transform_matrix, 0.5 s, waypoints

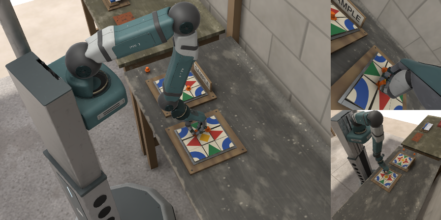R 354 -190 49, -10 -5 -99, 89 -45 -7, 2, tips 13 39 123, 25 59 127, 6 52 124. Base. Camera -341 -928 1340, 40 53 -75, 74 -67 -7
matrix: 0.447 0.889 -0.103 0.354 0.890 -0.453 -0.046 -0.190 -0.088 -0.071 -0.994 0.049; gripper: 0.002; thumb: 0.013 0.039 0.123; index: 0.025 0.059 0.127; middle: 0.006 0.052 0.124
base: 0.000 0.000 0.000

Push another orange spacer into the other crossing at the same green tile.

matrix: 0.451 0.890 -0.068 0.356 0.888 -0.455 -0.069 -0.191 -0.092 -0.029 -0.995 0.045; gripper: 0.000; thumb: 0.014 0.046 0.120; index: 0.023 0.052 0.124
